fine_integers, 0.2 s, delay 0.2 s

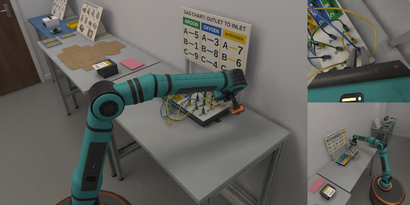R 833 -71 954, 18 55 -81, 95 -32 0, 13. Base. Camera 20 -823 1717, 41 71 -57, 83 -55 -8
83287,-7059,95414,-21812,-15741,-7035,1332,0,0,0

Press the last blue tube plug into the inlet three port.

83226,-8244,94336,-21816,-15743,-7028,32,-3,-4,-1
